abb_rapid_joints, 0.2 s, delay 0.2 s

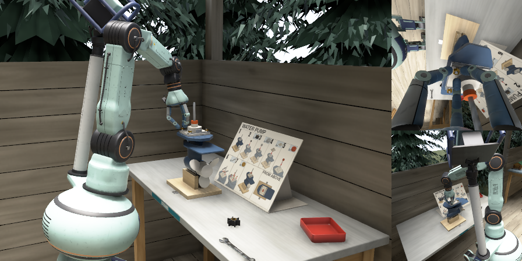R joints -35 -12 117 -21 65 61, 304 135 1003, 14 -16 -98, 94 -29 18, 19, tips 0 -18 147, 15 8 147, -15 9 146. Torso joints 141. Base. Camera -430 -1376 1313, 46 87 -20, 88 -47 0
MoveAbsJ [-35.3,-11.9,117.4,-20.8,65.1,61.4], vmax, fine, tool0;
g_MoveTo 19.1;
Set_thumb [0.0,-17.8,146.8];
Set_index [14.9,8.3,146.7];
Set_middle [-15.3,9.0,146.3];
Set_torso [140.5];
Set_base [0.0,0.0,0.0];

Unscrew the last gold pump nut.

MoveAbsJ [-35.1,-11.9,117.4,-20.4,65.1,112.9], vmax, fine, tool0;
g_MoveTo 19.6;
Set_thumb [0.0,-17.5,146.9];
Set_index [15.3,8.4,146.8];
Set_middle [-15.5,9.2,146.4];
Set_base [0.1,0.0,0.0];
